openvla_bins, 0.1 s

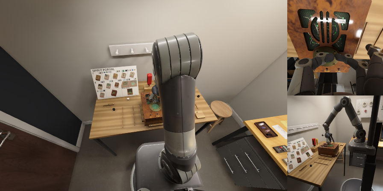R 121 49 821, 5 72 69, 99 -14 7, 1, tips 0 -14 158, 30 100 173, 0 10 160, -30 102 173. Base. Head -5 50. Camera 822, 0 -64 -77

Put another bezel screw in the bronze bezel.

128 129 130 128 128 129 0 128 128 128 128 128 128 128 128 128 128 128 128 128 128 128 128 128
